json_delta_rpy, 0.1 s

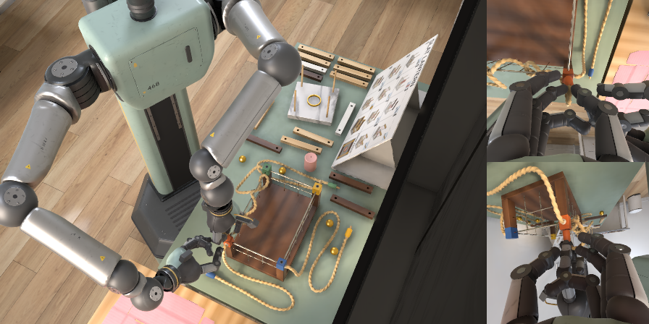R 530 -144 167, -25 85 -46, -97 -26 4, 23, tips 0 -21 145, 23 24 147, 0 20 147, -23 -21 97. L 514 -91 162, 0 -1 -100, 51 -86 1, 3, tips 0 13 146, 23 -20 147, 0 -7 146, -23 22 98. Base. Camera 1058 -305 1442, -46 25 -85, 55 83 -6

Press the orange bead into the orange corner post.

{"right": {"grip": 0.19}, "left": {"position": {"x": -0.6, "y": -0.3, "z": -2.5}, "grip": 0.00, "thumb": {"thumb_x": 0.0, "thumb_y": -2.8, "thumb_z": -1.4}}}
